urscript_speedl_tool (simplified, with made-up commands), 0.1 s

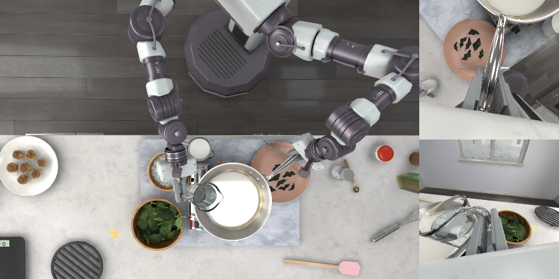R -51 975 -212, 10 24 -97, -94 -29 -17, 9. L 313 1055 -81, -26 94 -22, -66 0 76, 23. Camera 1228, 4 100 -2, 100 -4 0

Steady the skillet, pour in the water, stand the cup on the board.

right: speedl(in_tool([0.000, 0.000, 0.000, 0.00, 0.00, 0.00]), a=5)
right: rq_move(255)
left: speedl(in_tool([0.000, 0.000, 0.000, 0.00, 0.00, 0.00]), a=5)
left: rq_move(255)
